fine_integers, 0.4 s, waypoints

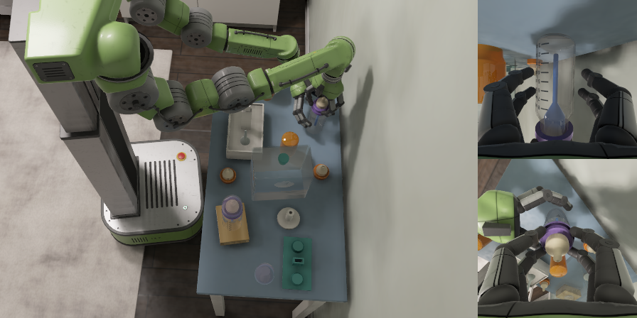R 656 -76 155, -2 -3 -100, 61 -79 1, 35, tips 21 -24 145, 18 27 147, -18 23 146, -18 -27 146. L 659 -75 67, 34 -84 -43, 93 38 0, 74, tips 18 45 147, 18 -45 147, -18 -45 147, -18 45 147. Base. Camera 286 -808 1407, 6 41 -91, 99 -12 1
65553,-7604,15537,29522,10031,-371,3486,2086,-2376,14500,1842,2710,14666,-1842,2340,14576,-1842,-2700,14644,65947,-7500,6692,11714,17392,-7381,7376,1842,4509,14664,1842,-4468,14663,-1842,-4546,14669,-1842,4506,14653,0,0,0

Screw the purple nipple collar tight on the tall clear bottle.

65567,-7727,15318,29497,9998,-417,1981,1800,190,13350,1842,-1386,12571,-1842,-1408,12633,-1842,1307,12646,65388,-7487,6330,11719,17423,-7403,7375,1842,4453,14641,1842,-4427,14670,-1842,-4526,14669,-1842,4469,14653,-2,-5,2
